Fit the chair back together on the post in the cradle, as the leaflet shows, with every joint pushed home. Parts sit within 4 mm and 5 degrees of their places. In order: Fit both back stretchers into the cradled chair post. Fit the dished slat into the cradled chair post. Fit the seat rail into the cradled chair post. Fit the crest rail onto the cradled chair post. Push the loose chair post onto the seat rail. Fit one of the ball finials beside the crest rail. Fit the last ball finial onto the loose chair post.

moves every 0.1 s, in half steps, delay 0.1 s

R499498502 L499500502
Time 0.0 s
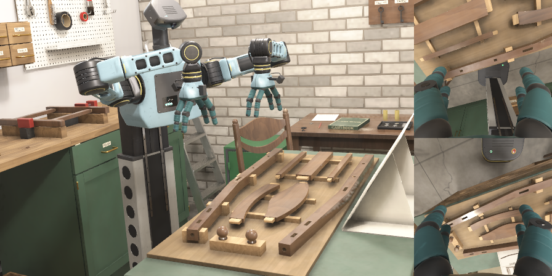C513 R485587662500600500571500571112t519434631i519566631m481566631r481434631e410545657 L545592730500600500429500429112t519566631i519434631m481434631r481566631e566549802

B502501505
B508505518
B515510536
B522514552
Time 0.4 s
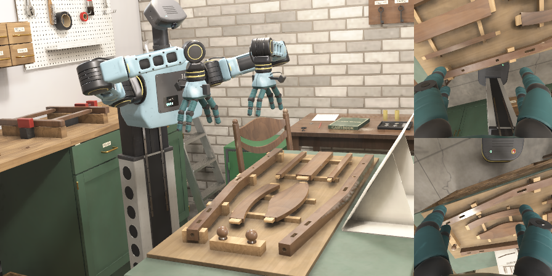C513 R490586663500600500568500573112t519434631i519566631m481566631r481434631e414545656 L547591732500600500431501427112t519566631i519434631m481434631r481566631e567549804

B526518563
B528520568
B527519567
B525517560
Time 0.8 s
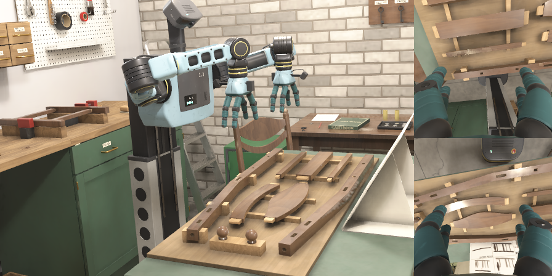C513 R525587671499600500554500584112t519434631i519566631m481566631r481434631e447545651 L568592750500600500446500416112t519566631i519434631m481434631r481566631e573549822

R490498503 B520513548
B514509532
B506504515
L493496497
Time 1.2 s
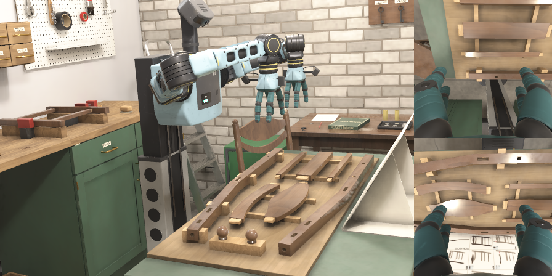C513 R546587680499600500543500590112t519434631i519566631m481566631r481434631e474545650 L580592764500600500456500410112t519566631i519434631m481434631r481566631e575549838

hold
hold
hold
hold
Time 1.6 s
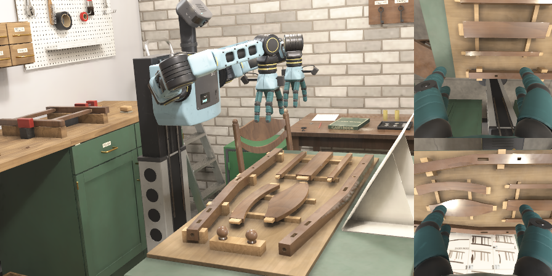C513 R544587680500600500543500590112t519434631i519566631m481566631r481434631e475545650 L578591763500600500457500410112t519566631i519434631m481434631r481566631e575549839

hold
hold
hold
hold
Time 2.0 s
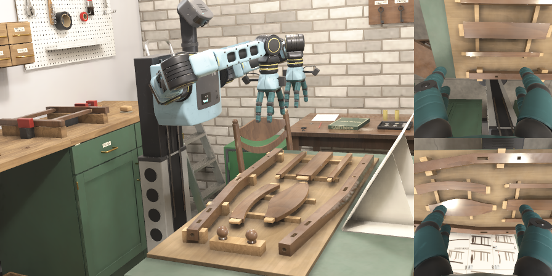C513 R545587680500600500543500590112t519434631i519566631m481566631r481434631e476545650 L579592764500600500457500410112t519566631i519434631m481434631r481566631e575549839

hold
hold
R504498506506500496500 L498490493493496506500
R512496513514500491500 L498480484487490512500
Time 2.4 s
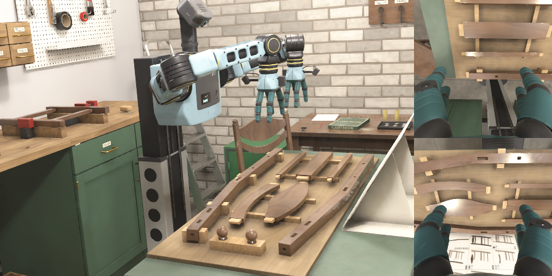C513 R545587680500600500543500590112t519434631i519566631m481566631r481434631e476545650 L579592764500600500457500410112t519566631i519434631m481434631r481566631e575549839

R524494520529500481500 L498462467473480524500
R534492528542500474500 L501450453463470535500
R542492531552500466500 L507442445455464545500
R543494532555502463500 L512440442451462549500
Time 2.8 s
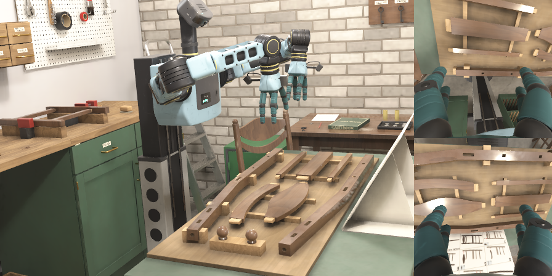C513 R550586684510598517542480588112t519434631i519566631m481566631r481434631e474547649 L579585757486598484469481407112t519566631i519434631m481434631r481566631e575550839

R544496530555504463500 L515442446449460553500
R540498529554506465500t500506500i500494500m500494500r500506500 L520444448448460555500t500494500i500506500m500506500r500494500
R539498526554508467500t500512500i500488500m500488500r500512500 L524450454448460555500t500488500i500512500m500512500r500488500
R538502523553510469500t500512500r500512500 L530456456450458556500t500488500i500512500m500512500r500488500
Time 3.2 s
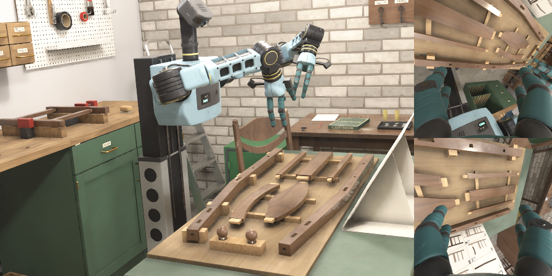C513 R557585689527587542538451578112t519435631i519565631m481565631r481435631e469553647 L580577748468584457496454412112t519565631i519435631m481435631r481565631e575554841

R535506520550514470500t500511500i500489500m500489500r500511500 L533464459452458557500t500489500i500511500m500511500r500489500
R533508519548514471500t500511500i500489500m500489500r500511500 L538470463452458557500t500489500i500511500m500511500r500489500e494544526
R530512516547518473500t500511500i500489500m500489500r500511500 L541476467453458559500t500489500i500511500m500511500r500489500e492544527
R530514516546518475500t500511500i500489500m500489500r500511500 L544484470455456560500t500489500i500511500m500511500r500489500
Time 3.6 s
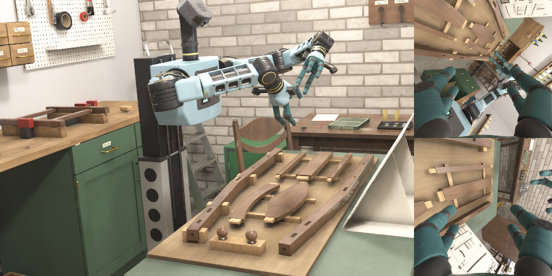C513 R564586693545563564531422555081t519452631i519550632m481550631r481451632e465560646 L586569739458553426537435433081t519548631i519450631m481450631r481550631e575561845

R526518515544520476500t500511500i500489500m500489500r500511500 L547490473457456561500t500489500i500511500m500511500r500489500
R526518515542522480500t500511500i500489500m500489500r500511500 L548496476460456559500t500489500i500511500m500511500r500489500
R525522514540524481500t500511500i500489500m500489500r500511500 L551504479463454561500t500489500i500511500m500511500r500489500
R523526513538524485500t500505500i500488500m500488500r500511500 L550510481465454562500t500495500i500512500m500512500r500488500
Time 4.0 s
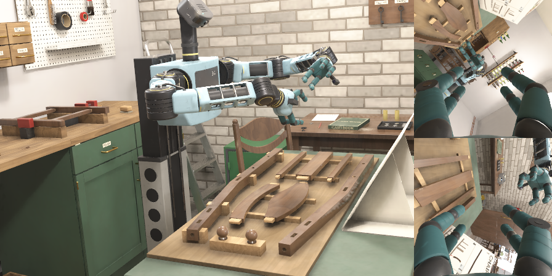C513 R569588695557542570525409534059t519464631i519539632m481539632r481461632e461566645 L593566734465523409568440458059t519536631i519461631m481461631r481539631e573568849

R521530512535526488500t500505500i500495500m500495500r500505500 L552518482469454563500t500495500i500505500m500505500r500495500
R520532510532528489500t500504500i500494500m500495500r500506500 L553524484471454564500t500496500i500506500m500506500r500494500
R517534511531530493500t500506499i500493499m500494499r500507499 L554532487475452565500t500490498i500512497m500512497r500488497
R515536510529530496500t500514496i500480494m500480494r500520494 L554538489477452564500t500498499i500503499m500503499r500497499
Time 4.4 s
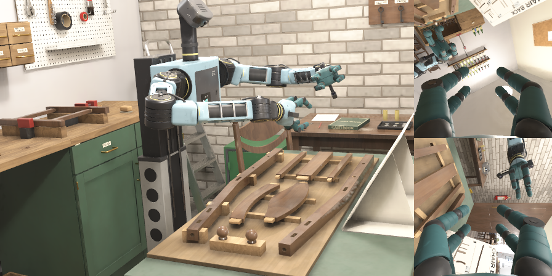C513 R574593698571521567521403508041t519472631i519529632m481529632r481471632e460572646 L604569730490494401595468492041t519528631i519471632m481471632r481529632e571577851

R513538511525530501500t500500499i500499500m500498500r500501500 L553544491481452566500
R511540511524530505500t500497501 L552550492483452566500t500503501i500496501m500496501
R508542512520532508500t500493502i500509502r500491502 L549556495487452566500r500502501
R506544513519532512500m500505501 L548560497491454567500
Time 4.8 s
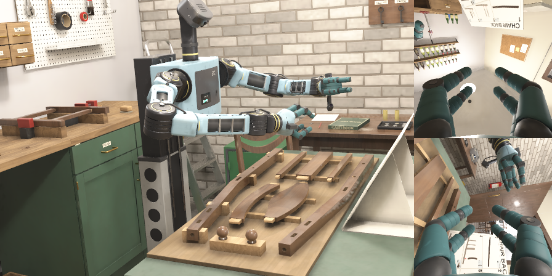C513 R577599699582512556521403490033t519475631i519524631m481524631r481476631e459579647 L614575729521485403598506520037t519527631i519474631m481474631r481526630e568587850

R505544515516532515500 L544564498495454567500
R502544516514530518500 L541568499497454568500
R502544518510528523500 L537572499502454567500
R498546521509528527500 L534576500504456566500
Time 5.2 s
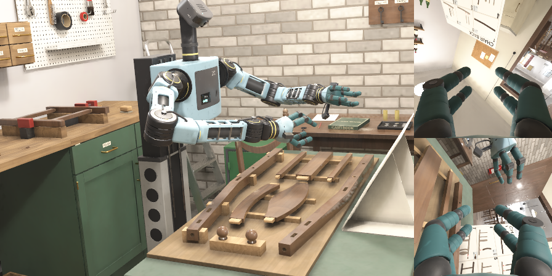C513 R578606701590515542527407476037t519473631i519527631m481527631r481473631e459585648 L623586729549496413580542543038t519527631i519473631m481473631r481527631e566596847

R498546523505528532500 L529578503508458568500
R494546526503526536500 L525580503512458567500
R491544529502524539500 L518580503514458568500
R490544532500522543500 L512578502517460567500
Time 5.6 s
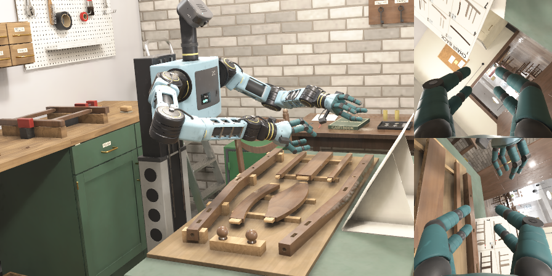C513 R578613704591527530537412469037t519473631i519527631m481527631r481473631e464583648 L628598729564518425552563559038t519527631i519473631m481473631r481527631e566600841

R488542536498520549500 L505574504519460567500
R487540540495518552500 L499572504521462568500
R485536544493516555500 L492568503523460569500
R484534547493516557500 L488564504523460569500
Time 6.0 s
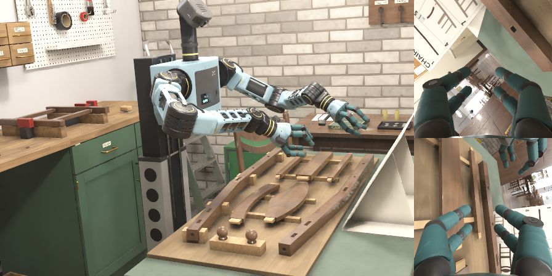C513 R576622710583554518556426463038t519473631i519527631m481527631r481473631e474580649 L630614730565554446505568574038t519527631i519473631m481473631r481527631e568600832

R484530552494514560500 L481560504525458568500
R482526557493512562500 L475554503523458567500
R480522561492510564500 L468546500524456565500
R480518563492510564500 L463538501522452564500
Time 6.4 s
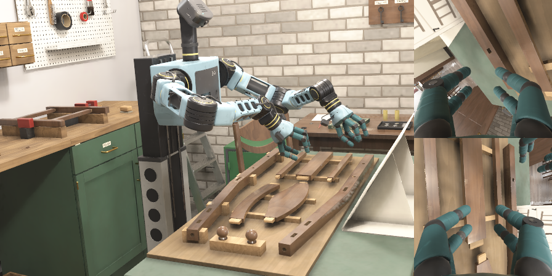C513 R573628718561579509575447460038t519473631i519527631m481527631r481473631e489577653 L627625731548582469463551577038t519527631i519473631m481473631r481527631e570598818

R480514567492508565500 L459530501521450562500
R479510569492506564500 L455524500520446559500
R481508570492506564500 L453518499518444554500
R482504568495504558500 L453512499515444549500
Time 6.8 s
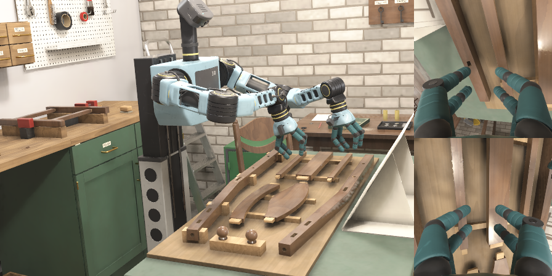C513 R570632728528596503587475458038t519473631i519527631m481527631r481473631e506575664 L621631731521597490428523566038t519527631i519473631m481473631r481527631e570594803

R485502556496504548500 L460506499511452537500
R488500542498502533500 L470502501510464525500
R491500524499502519500 L480500501506480513500
hold
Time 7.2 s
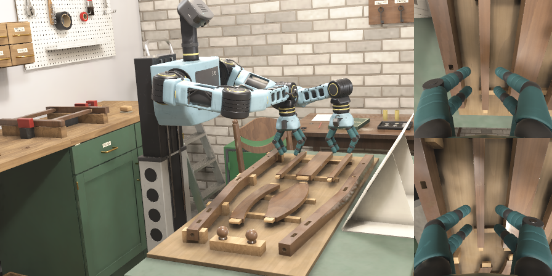C513 R567632737502600500590498457038t519473631i519527631m481527631r481473631e516575677 L614632731501600499411502545038t519527631i519473631m481473631r481527631e569590793

R497498503499500502500
hold
L497498501500500500500
hold
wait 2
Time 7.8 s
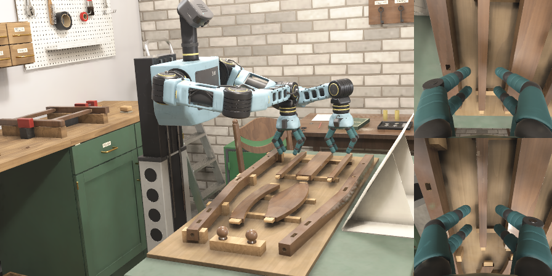C513 R567632738500600500590500457038t519473631i519527631m481527631r481473631e518575679 L613632731500600500410500543038t519527631i519473631m481473631r481527631e568589792

R496498500 L495496502
hold
hold
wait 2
R497512501 L499510502
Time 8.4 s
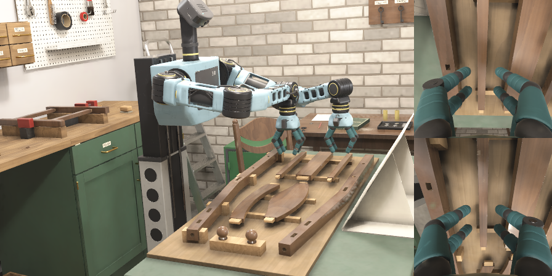C513 R566632738500600500590500457038t519473631i519527631m481527631r481473631e518575679 L613632731500600500410500543038t519527631i519473631m481473631r481527631e568590792

R497524501 L500524504
R497544501 L502544505
R498556499 L502556505500502500500
R498562499e498522506 L501560503
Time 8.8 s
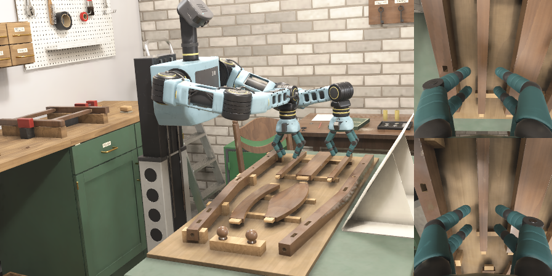C513 R566635738500600500590500457038t519473631i519527631m481527631r481473631e517576680 L614635732500600500410500543038t519527631i519473631m481473631r481527631e568590793

R497556501t500506500i500494500m500494500r500506500 L499556502t500494500i500506500m500506500r500494500
R497544501t500512500i500488500m500488500r500512500 L497542501t500488500i500512500m500512500r500488500
R497530501t500512500i500488500m500487500r500512500 L497530503t500488500i500512500m500512500r500488500
Rt500510500i500488500m500489500r500512500 Li500509500m500509500
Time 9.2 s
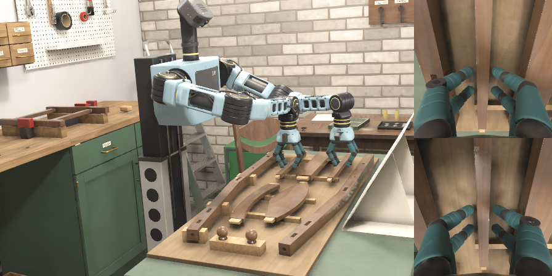C513 R566646738500600500590500457024t519481631i519521631m481520631r481479631e517580681 L614646732500600500410499544023t519519631i519480631m481480631r481520631e566593792

Rt500508497i500488496m500487495r500512496 Lt500491496i500513495m500513495r500487495
Rt500518490i500472485m500472484r500527485 Lt500481490i500529484m500529484r500471484
R498502499500502500500t500528482i500459470m500459469r500540470 Lt500471482i500542469m500542469r500459470
Rt500529482i500458468m500458468r500541469 Lt500470482i500543468m500543468r500458468
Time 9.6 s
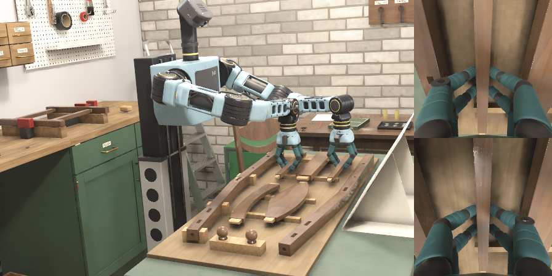C513 R566647738500600500590500457014t519485630i519515631m481515631r481485631e517581681 L614647732500600500410500544014t519514630i519484631m481485631r481514631e566593792

Ri500459469 Lt500471482
Lt500472483r500459469
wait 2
R497488501 L497488501
R498476499 L497476501
R498452499501500498500 L497452501
